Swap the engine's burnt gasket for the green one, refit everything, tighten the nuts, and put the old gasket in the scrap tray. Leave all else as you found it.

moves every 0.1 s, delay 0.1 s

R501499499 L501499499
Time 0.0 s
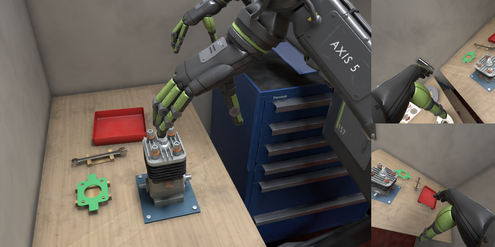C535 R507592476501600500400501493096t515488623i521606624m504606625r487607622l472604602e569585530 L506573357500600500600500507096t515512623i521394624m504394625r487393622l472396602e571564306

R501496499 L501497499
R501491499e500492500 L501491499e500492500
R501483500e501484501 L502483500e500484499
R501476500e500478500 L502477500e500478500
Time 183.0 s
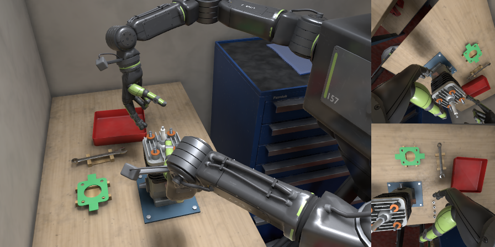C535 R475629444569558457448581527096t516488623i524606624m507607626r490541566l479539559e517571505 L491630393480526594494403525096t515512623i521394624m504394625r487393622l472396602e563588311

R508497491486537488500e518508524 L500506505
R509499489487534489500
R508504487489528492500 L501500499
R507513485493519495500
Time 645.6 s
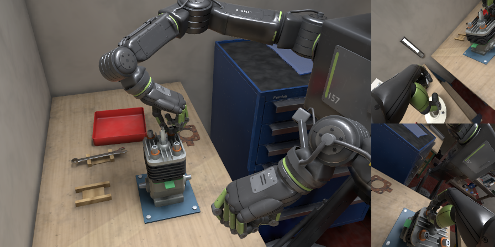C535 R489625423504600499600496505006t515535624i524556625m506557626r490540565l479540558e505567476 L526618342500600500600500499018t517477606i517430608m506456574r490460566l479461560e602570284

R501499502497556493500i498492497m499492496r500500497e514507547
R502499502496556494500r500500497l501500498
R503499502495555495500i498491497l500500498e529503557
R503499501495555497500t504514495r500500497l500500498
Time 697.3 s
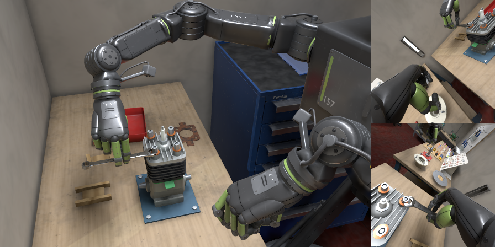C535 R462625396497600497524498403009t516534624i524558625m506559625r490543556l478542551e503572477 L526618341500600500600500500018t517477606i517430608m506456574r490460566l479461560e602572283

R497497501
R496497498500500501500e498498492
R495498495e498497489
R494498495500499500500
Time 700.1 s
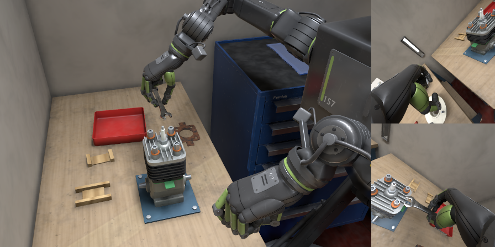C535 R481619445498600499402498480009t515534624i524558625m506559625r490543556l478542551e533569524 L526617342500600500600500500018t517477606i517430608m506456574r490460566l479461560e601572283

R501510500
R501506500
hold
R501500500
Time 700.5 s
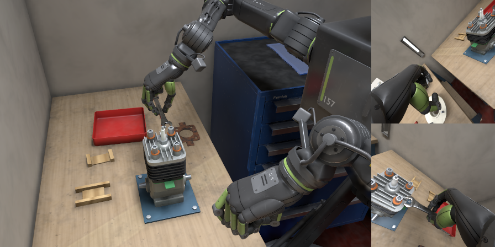C535 R481625445498600500402498480009t515534624i524558625m506559625r490543556l478542551e532570523 L526618342500600500600500500018t517477606i517430608m506456574r490460566l479461560e602572283

hold
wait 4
R502498498
hold
hold
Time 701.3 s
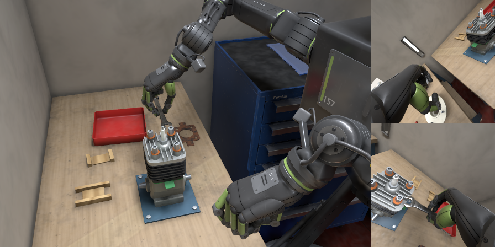C535 R481625445498600500402498480009t515534624i524558625m506559625r490543556l478542551e532570523 L526618342500600500600500500018t517477606i517430608m506456574r490460566l479461560e602572283

hold
R501499498501499500500
R501499495502499501500
R502498494501499501500
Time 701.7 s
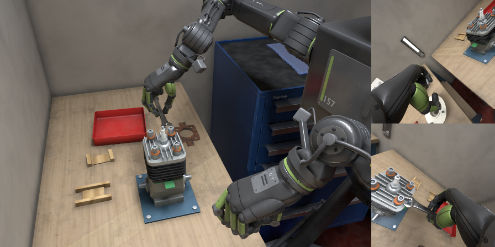C535 R481625444498600501402498479009t515534624i524558625m506559625r490543556l478542551e532570523 L526617342500600500600500500018t517477606i517430608m506456574r490460566l479461560e602572283

R502498495
R502498496500499500500
R502498497500498500500
R503499497500499500500
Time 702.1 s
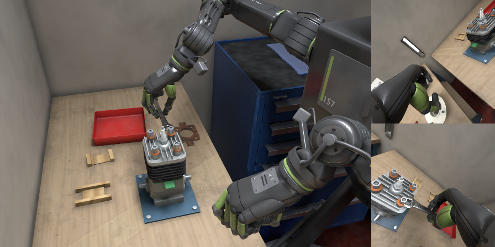C535 R481625443498600502403498477009t514534624i524557625m506559625r490543556l478542551e530569521 L526618342500600500600500500018t517477606i517430608m506456574r490460566l479461560e602572283

R504499498500501500500
Rt503510497
hold
hold
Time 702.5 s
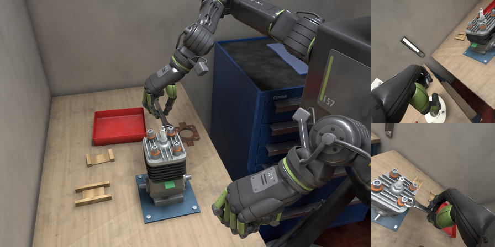C535 R482625443498600502402498478009t514534624i524558625m506559625r490543556l478542551e530569521 L526617342500600500600500500018t517477606i517430608m506456574r490460566l479461560e601572283

R499498500500498500500
R495498504500496500500
R496498504
hold
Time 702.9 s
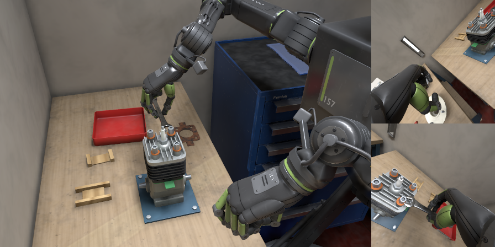C535 R480625443498600502403498475009t516534624i524558625m506559625r490543556l478542551e530569522 L526618341500600500600500500018t517477606i517430608m506456574r490460566l479461560e602572283

R502499499
R503499496
R503499495500498500500
hold
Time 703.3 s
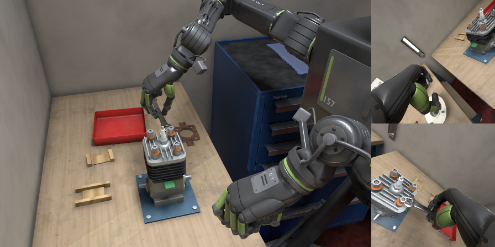C535 R480625442498600502403498474009t515534624i524558625m506559625r490543556l478542551e530569522 L526618342500600500600500500018t517477606i517430608m506456574r490460566l479461560e602572283

R503499498
R504498498500501500500
R504498498
R502498498500501501500
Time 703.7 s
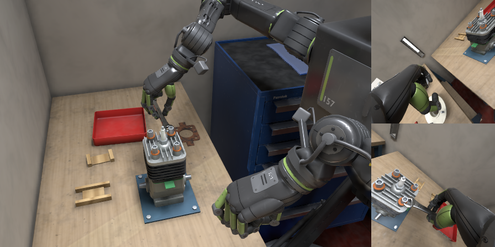C535 R481625442498600501404498474009t515534624i524558625m506559625r490543556l478542551e530569521 L526617342500600500600500500018t517477606i517430608m506456574r490460566l479461560e601572283

R501499499
R501499500
hold
R503498499500502500500
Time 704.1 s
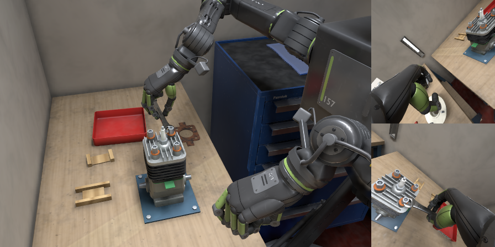C535 R481625442497600501403498474009t515534624i524558625m506559625r490543556l478542551e530569521 L526618342500600500600500500018t517477606i517430608m506456574r490460566l479461560e602572283

R505498499500504500500
R503499497500501500500
R501499496500498500500
hold
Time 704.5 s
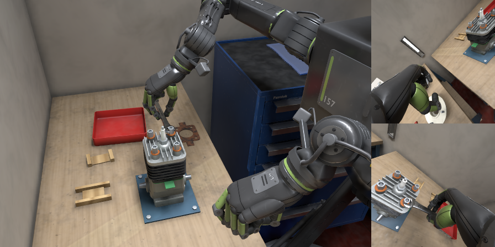C535 R482625441497600501403498476009t515534624i524558625m506559625r490543556l478542551e529569520 L526618342500600500600500500018t517477606i517430608m506456574r490460566l479461560e602572283

R503498499500501500500
R505499499500505500500
R507499500500508500500
R509499502500513500500
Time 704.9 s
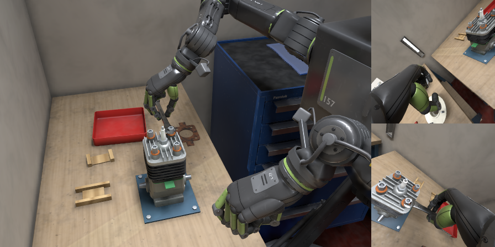C535 R483625440498600501402498480009t515534624i524558625m506559625r490543556l478542551e528568520 L526618342500600500600500500018t517477606i517430608m506456574r490460566l479461560e602572283

R511499503500516500500
R512500502501517500500
R513499501500518500500
R514499501500518500500
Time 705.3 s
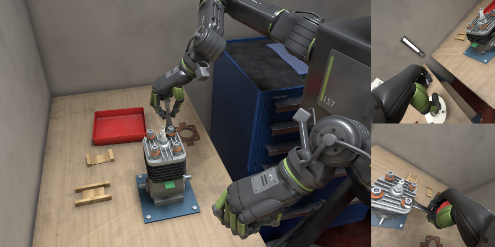C535 R487625441498600502400498504009t515534624i524558625m506560625r490543556l478542551e525566516 L526618342500600500600500500018t517477606i517430608m506456574r490460566l479461560e602572283

R514500500500518500500
R513499499501518500500
R513499498501518499500e485489477
R513499497500518499500t501508498i498494498m500494498e487488479
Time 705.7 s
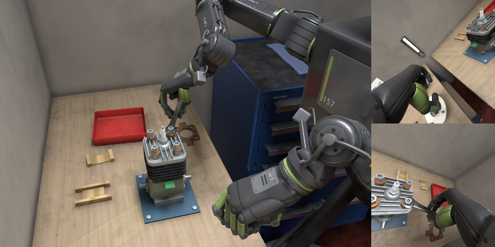C535 R492626441499600502405498531009t515535624i524558626m506560625r490543556l478542551e519563509 L526618342500600500600500500018t517477606i517430608m506456574r490460566l479461560e602572283

R513499497500517500500
R511499497500514500500
R509499497500510499500
R506499498500505499500
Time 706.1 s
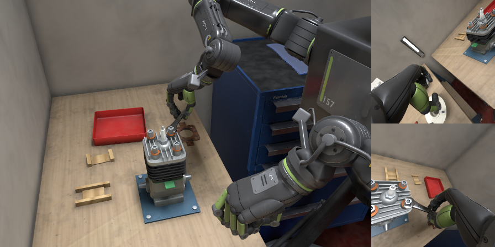C535 R496626440500600502415499553009t515535624i523559626m507561626r490543556l478542551e515559500 L526618342500600500600500500018t517477606i517430608m506456574r490460566l479461560e602572283

hold
hold
R498500502500491499500
R493500503500483499500m499492496
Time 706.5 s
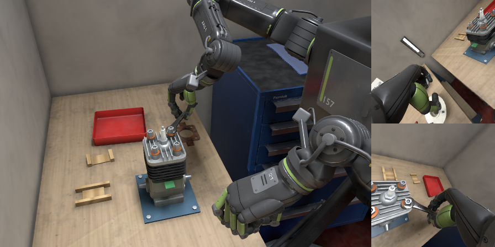C535 R497626440500600502415499553009t515535624i523559626m507561626r490543556l478542551e514559499 L526618342500600500600500500018t517477606i517430608m506456574r490460566l479461560e602572283

R494499503500486500500
R496498503499493501500m500495498
hold
R500499501500500500500
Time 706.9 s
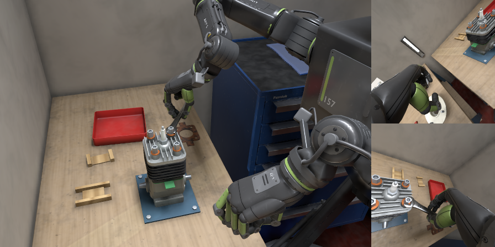C535 R494626441500600502408499539009t515534624i523558625m506559624r490543556l478542551e517561505 L527617342500600500600500500018t517477606i517430608m506456574r490460566l479461560e602572283

R503499501500503500500
R505499501500506500500
R505499501500505500500
R502498501500501500500
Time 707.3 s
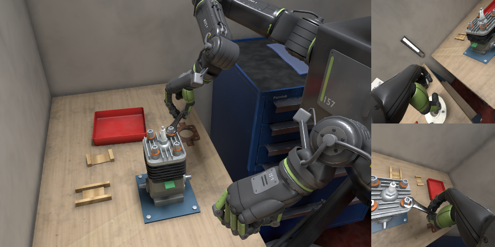C535 R495626441500600502410499544009t515534624i523558625m507559625r490543556l478542551e517561505 L526618342500600500600500500018t517477606i517430608m506456574r490460566l479461560e602572283

R498499503500496500500
R496499504500493500500
R498499504500495500500
hold
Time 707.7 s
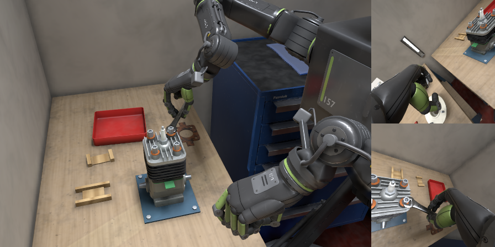C535 R494626442500600502408499538009t515534624i523558625m507559625r490543556l478542551e518562507 L526618342500600500600500500018t517477606i517430608m506456574r490460566l479461560e602572283

R503498502500503500500
R505498502500505501500
R503498503
R501497505500500500500
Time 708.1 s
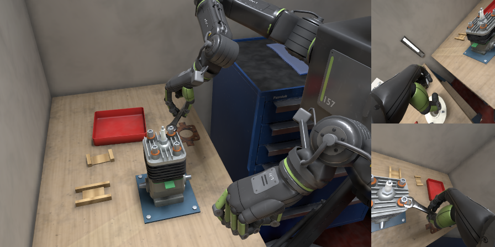C535 R495626443499600502409499541009t515534624i523558625m507559625r490543556l478542551e518562507 L526618342500600500600500500018t517477606i517430608m506456574r490460566l479461560e602572283

R501497508
R502498509500499500500
hold
Rt501510497i500496498m499496498
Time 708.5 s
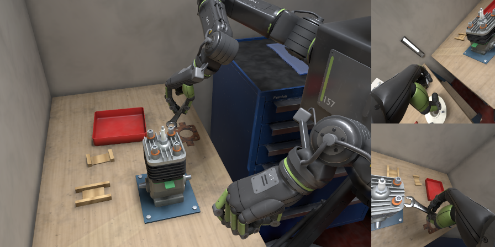C535 R495625447500600502409499541009t515534624i523558625m507559625r490543556l478542551e521564511 L526617342500600500600500500018t517477606i517430608m506456574r490460566l479461560e602572283

hold
hold
R501493500e501496501
R501485501e504491503
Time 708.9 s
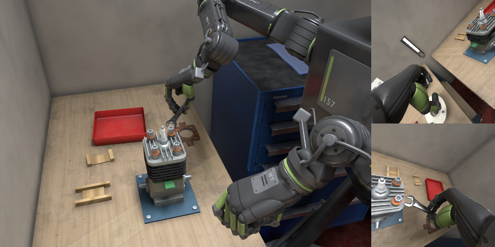C535 R495625446500600502409499541009t515534624i524558625m506559625r490543556l478542551e521564511 L526618342500600500600500500018t517477606i517430608m506456574r490460566l479461560e602572283

R501476501
R500471500500498500500
R493473500500491500500
R485480501500481500500
